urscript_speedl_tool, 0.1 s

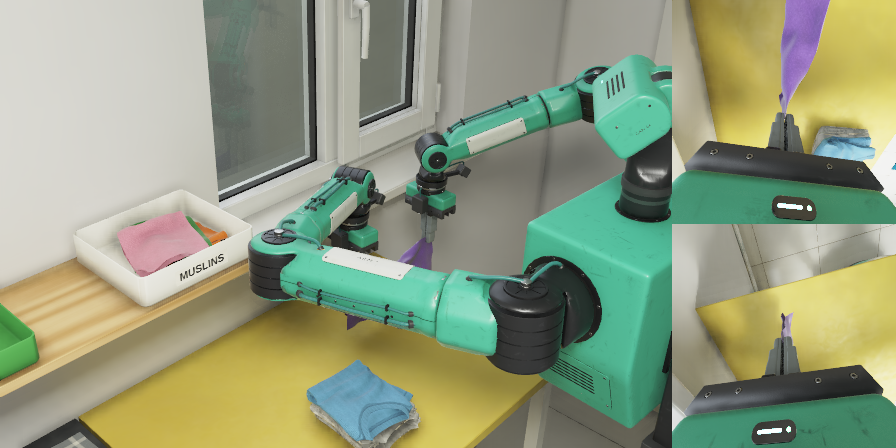R 208 958 1642, 0 100 0, 67 0 -74, 2. L 31 957 1486, 0 100 0, 66 0 -75, 2. Base. Camera 1907, 0 49 87, 100 0 0

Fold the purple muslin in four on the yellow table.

speedl(in_tool([-0.002, -0.048, -0.015, 0.00, 0.00, 0.00]), a=5) # right
rq_move(255) # right
speedl(in_tool([-0.008, -0.052, -0.010, 0.00, 0.00, 0.00]), a=5) # left
rq_move(243) # left
set_base([0.000, 0.000, 0.00])
